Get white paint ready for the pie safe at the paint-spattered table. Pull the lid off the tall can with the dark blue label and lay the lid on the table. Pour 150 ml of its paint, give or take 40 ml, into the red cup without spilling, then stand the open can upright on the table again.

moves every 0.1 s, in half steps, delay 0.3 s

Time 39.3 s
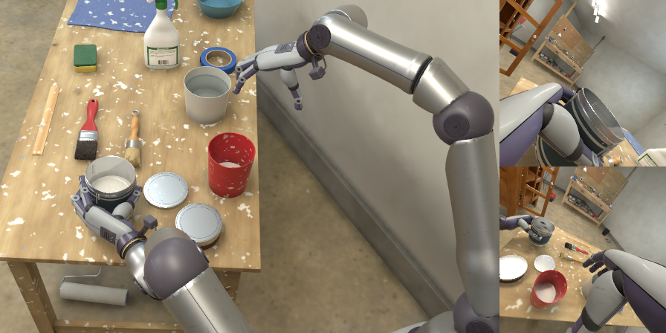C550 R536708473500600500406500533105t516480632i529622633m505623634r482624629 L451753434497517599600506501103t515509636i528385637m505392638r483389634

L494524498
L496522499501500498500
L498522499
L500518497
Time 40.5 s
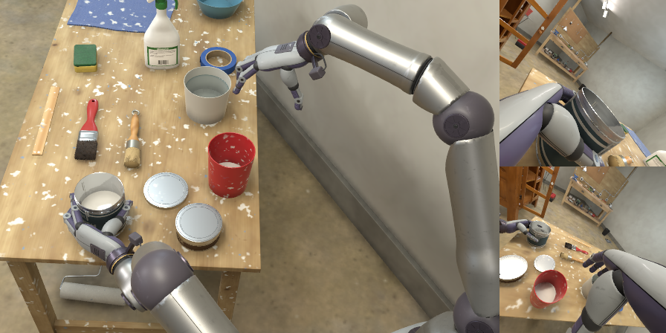C550 R536708473500600500406500533105t516480632i529622633m506623634r482624629 L446763431498515599600501502104t516509636i529384637m506392638r483390634

hold
hold
hold
L502504501t499473504i499516504m500512500r500503500
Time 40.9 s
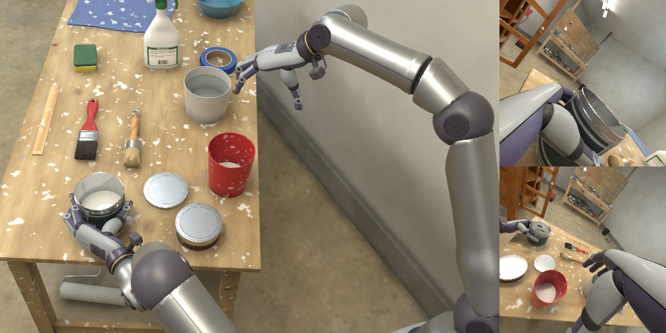C550 R536708473500600500406500533105t516480632i529622633m506623634r482624629 L446763431498515599600500502104t516509636i528385637m506392638r483390634

Lt500494501i500504501m500503500r500501500
Lt500501500i500499500m500499500r500499500
Lt500501500i500499499m500499500r500498500
Lt499501500i500499499m500498500r500498500
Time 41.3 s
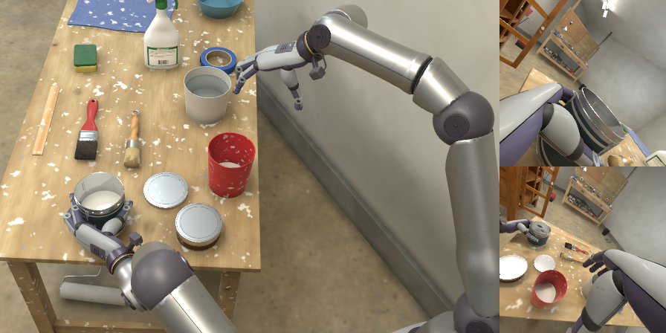C550 R536708473500600500406500533105t516480632i529622633m506623634r482624629 L446763431498515599600500502105t516510636i528384637m505392638r483390634

Lt499499500i500497498m500498500r500497500
Lt500503498i501494496m500490498r499493498
Lt500510494i501490491m500485494r499489495
Lt499512492i501489490m500486493r499490495
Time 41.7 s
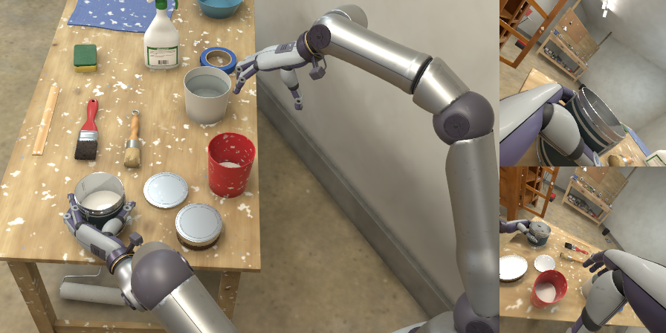C550 R536708473500600500406500533105t516480632i529622633m506624634r482624629 L446764431498516599600501502106t517515635i529379635m505389638r483388634

Lt502507496i500496496r499492495
Lt502501499i500502501
Li499505504
L500498493t499501498i500501501m500497498r500496497
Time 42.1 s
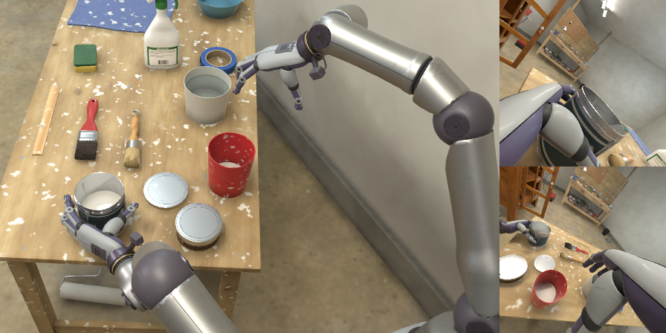C550 R536708473500600500406500533105t516480632i529622633m505623634r482624629 L447764431498516599600501502106t516523630i530370627m506376633r482377630

L503494475t498503497m500497497r500496497
L504490454t498504497m500497497r500496497
L506484438t500503498i500499499r500498499
L509480427i500499499m500498499
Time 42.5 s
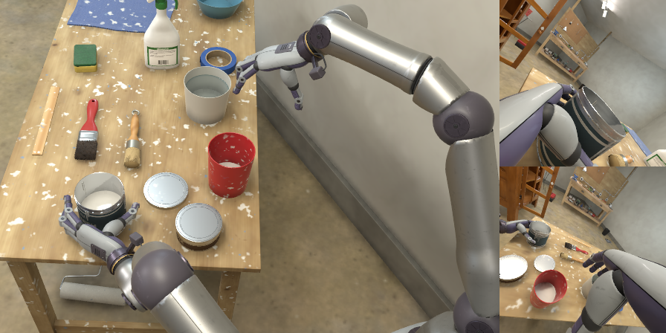C550 R536708473500600500406500533105t516480632i529622633m506624634r482624629 L447764431498516599600501502106t518524629i530372629m506372630r481373626

L509470417r500499500
L509462417
L507454426
L507452440
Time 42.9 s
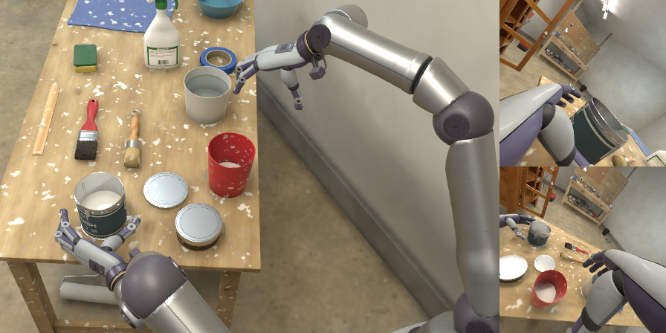C550 R536708473500600500406500533105t516480632i529622633m505623634r482624629 L448761418498516599600501502106t517527627i530370627m505369628r481369624

L506454452
L505466469
L502482484
hold
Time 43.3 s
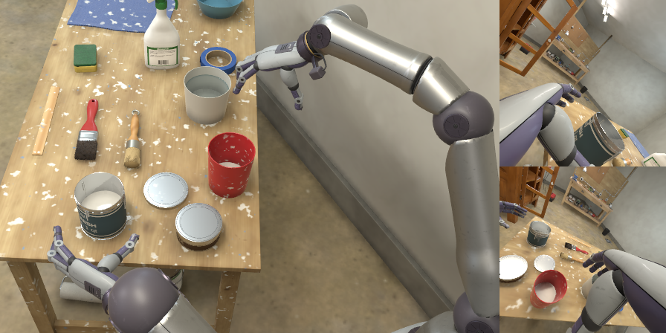C550 R536708473500600500406500533105t516480632i529622633m506624634r482624629 L450750401498516599600501502106t517527627i530370627m505368627r481368624

hold
hold
hold
hold
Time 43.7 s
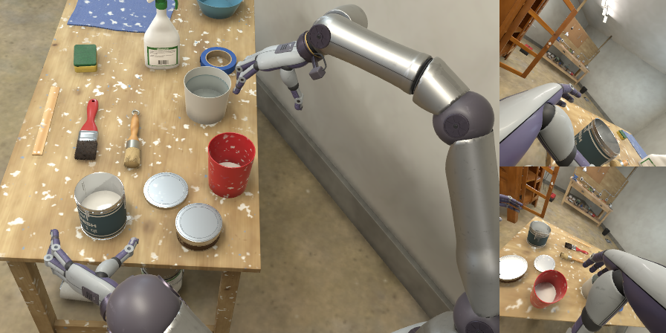C550 R536708473500600500406500533105t516480632i529622633m506623634r482624629 L451746398498516599600501502106t517527627i530369627m506368627r481368624

hold
hold
hold
hold
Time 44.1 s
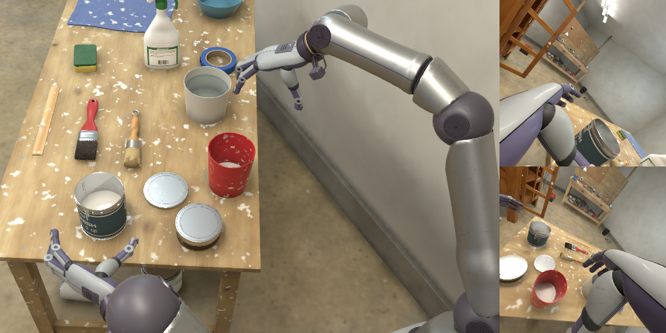C550 R536708473500600500406500533105t516480632i529622633m506624634r482624629 L451746398498516599600501502106t517527627i530369627m505368627r481368624

hold
hold
hold
hold
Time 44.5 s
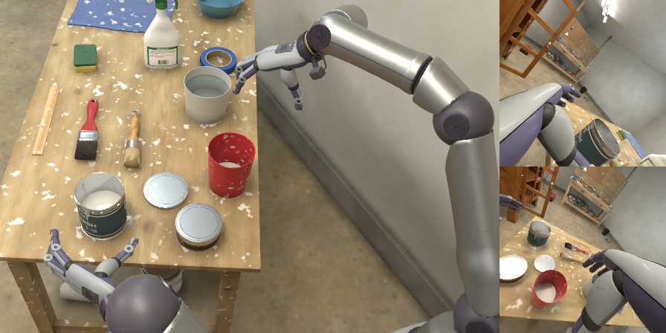C550 R536708473500600500406500533105t516480632i529622633m505623634r482624629 L451746398498516599600501502106t517527627i530369627m505368627r481368624

hold
hold
hold
hold
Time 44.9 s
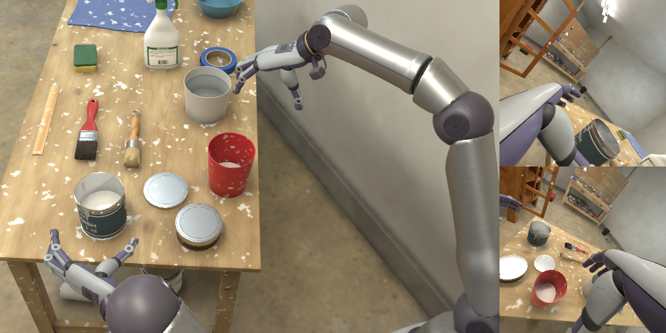C550 R536708473500600500406500533105t516480632i529622633m506623634r482624629 L451746398498516599600501502106t517527627i530369627m505368627r481368624

hold
hold
hold
hold
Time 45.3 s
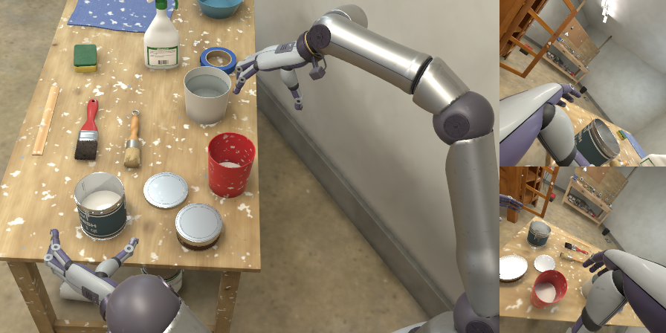C550 R536708473500600500406500533105t516480632i529622633m506623634r482624629 L451746398498516599600501502106t517527627i530369627m506368627r481368624

hold
hold
hold
hold
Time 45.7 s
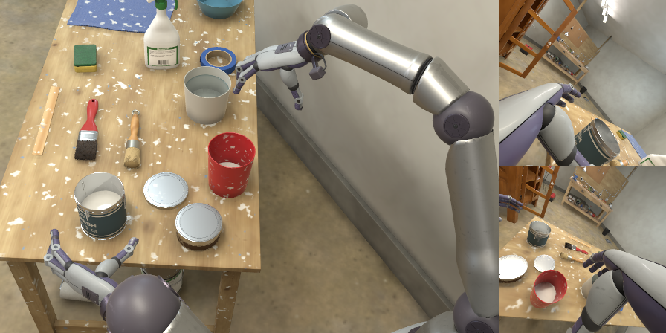C550 R536708473500600500406500533105t516480632i529622633m505624634r482624629 L451746398498516599600501502106t517527627i530369627m505368627r481368624

done
